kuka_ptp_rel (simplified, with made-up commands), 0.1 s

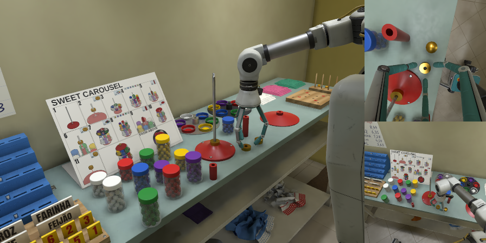R joints 115 63 -123 103 -85 73 59, 497 -307 32, 0 0 -100, -92 39 0, 52, tips 0 -32 199, 28 16 199, -28 16 199. Torso joints 286. Base. Camera -36 434 527, 70 -58 -41, -66 -75 -6

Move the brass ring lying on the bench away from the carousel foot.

PTP_REL {A1 -0.48, A2 -0.14, A3 -0.05, A4 -0.12, A5 -0.25, A6 -0.46, A7 0.10}
GRIP(45.6)
SET_thumb({thumb_x 0.0, thumb_y 1.5, thumb_z 0.0})
SET_index({index_x -1.5, index_y -1.3, index_z 0.0})
SET_middle({middle_x 1.5, middle_y -1.3, middle_z 0.0})
